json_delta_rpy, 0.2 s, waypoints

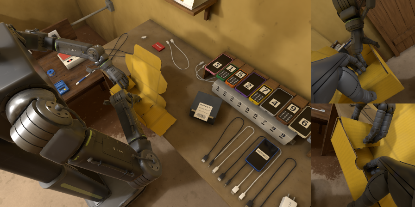R 337 -30 871, -11 -6 -99, 79 60 -12, 81, tips 13 -7 103, 18 89 104, 3 90 105, -10 90 102, -23 88 86. L 356 83 914, 2 -18 -98, -18 97 -18, 49, tips 13 -6 104, 18 -68 106, 3 -69 105, -11 -64 102, -23 -65 92. Base. Camera 167 -533 1668, 29 46 -84, 77 -64 -9

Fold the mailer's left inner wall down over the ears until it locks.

{"right": {"position": {"x": -3.8, "y": -1.4, "z": -14.9}, "rotation": {"roll": -1.6, "pitch": 3.7, "yaw": 0.4}, "grip": 0.99, "thumb": {"thumb_x": -0.3, "thumb_y": 0.2, "thumb_z": 0.0}, "index": {"index_x": 0.0, "index_y": 0.1, "index_z": 0.0}, "middle": {"middle_x": 5.0, "middle_y": -2.2, "middle_z": 2.8}, "ring": {"ring_x": 0.1, "ring_y": 0.4, "ring_z": -0.1}, "little": {"little_x": 0.1, "little_y": 0.2, "little_z": 0.0}}, "left": {"position": {"x": 3.6, "y": 4.2, "z": 5.8}, "rotation": {"roll": -12.5, "pitch": -1.2, "yaw": 3.1}, "grip": 0.42, "thumb": {"thumb_x": 0.4, "thumb_y": -4.0, "thumb_z": 0.0}, "index": {"index_x": 0.0, "index_y": 0.3, "index_z": 0.0}, "middle": {"middle_x": 0.0, "middle_y": 1.6, "middle_z": -0.2}, "ring": {"ring_x": -0.1, "ring_y": -0.7, "ring_z": 0.0}, "little": {"little_x": -0.1, "little_y": -0.2, "little_z": 0.0}}}
